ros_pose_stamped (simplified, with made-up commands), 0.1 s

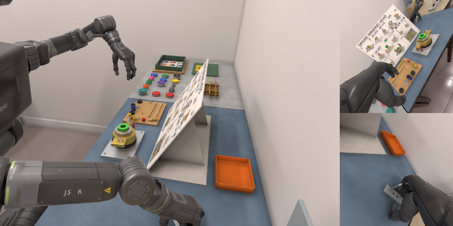R 668 -350 -4, 6 -12 -99, 95 32 2, 20, tips 17 22 106, 17 71 107, 6 43 75, -9 40 65, -22 39 59. L 434 274 162, 0 0 -100, -81 58 0, 61, tips 15 -9 124, 24 -85 126, 6 -85 125, -10 -40 66, -21 -40 59. Base. Camera 619 -703 533, 2 87 -50, 100 -1 3
right_pose: {position: {x: 0.6683, y: -0.3504, z: -0.0037}, orientation: {x: 0.582, y: 0.811, z: -0.032, w: 0.059}}
right_gripper: {position: 0.0205}
right_thumb: {thumb_x: 0.0166, thumb_y: 0.0219, thumb_z: 0.1062}
right_index: {index_x: 0.0168, index_y: 0.0714, index_z: 0.1073}
right_middle: {middle_x: 0.0059, middle_y: 0.0434, middle_z: 0.0746}
right_ring: {ring_x: -0.0095, ring_y: 0.0400, ring_z: 0.0654}
right_little: {little_x: -0.0216, little_y: 0.0390, little_z: 0.0593}
left_pose: {position: {x: 0.4342, y: 0.2735, z: 0.1618}, orientation: {x: -0.458, y: 0.889, z: 0.001, w: 0.001}}
left_gripper: {position: 0.0609}
left_thumb: {thumb_x: 0.0154, thumb_y: -0.0090, thumb_z: 0.1244}
left_index: {index_x: 0.0243, index_y: -0.0851, index_z: 0.1256}
left_middle: {middle_x: 0.0062, middle_y: -0.0848, middle_z: 0.1253}
left_ring: {ring_x: -0.0097, ring_y: -0.0399, ring_z: 0.0662}
left_little: {little_x: -0.0209, little_y: -0.0395, little_z: 0.0592}
base: {forward: 0.0000, left: 0.0000, turn_left: 0.000}

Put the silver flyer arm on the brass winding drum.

right_pose: {position: {x: 0.6684, y: -0.3498, z: -0.0042}, orientation: {x: 0.582, y: 0.811, z: -0.032, w: 0.059}}
right_gripper: {position: 0.0186}
right_thumb: {thumb_x: 0.0170, thumb_y: 0.0245, thumb_z: 0.1062}
right_index: {index_x: 0.0173, index_y: 0.0694, index_z: 0.1073}
right_middle: {middle_x: 0.0060, middle_y: 0.0434, middle_z: 0.0747}
right_ring: {ring_x: -0.0095, ring_y: 0.0400, ring_z: 0.0648}
right_little: {little_x: -0.0212, little_y: 0.0391, little_z: 0.0588}
left_pose: {position: {x: 0.4342, y: 0.2736, z: 0.1617}, orientation: {x: -0.458, y: 0.889, z: 0.001, w: 0.001}}
left_thumb: {thumb_x: 0.0154, thumb_y: -0.0093, thumb_z: 0.1244}
left_index: {index_x: 0.0243, index_y: -0.0854, index_z: 0.1255}
left_middle: {middle_x: 0.0063, middle_y: -0.0848, middle_z: 0.1253}
left_ring: {ring_x: -0.0097, ring_y: -0.0401, ring_z: 0.0656}
left_little: {little_x: -0.0216, little_y: -0.0395, little_z: 0.0586}
